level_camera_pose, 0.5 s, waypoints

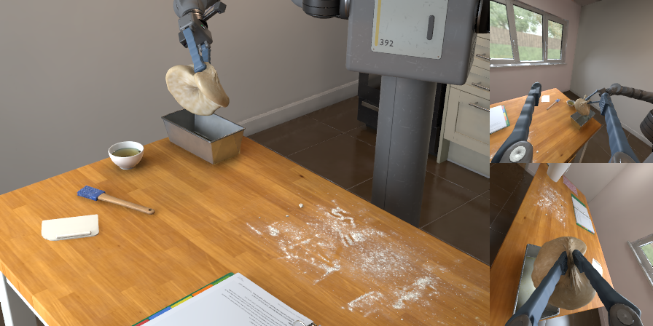R -113 676 1750, 16 43 -89, -49 -74 -45, 6. L 264 398 1576, -100 7 4, 4 4 100, 124. Camera 899, 0 48 88, 100 1 0
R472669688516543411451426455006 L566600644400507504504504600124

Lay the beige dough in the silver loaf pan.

R472704688531558425433457439005
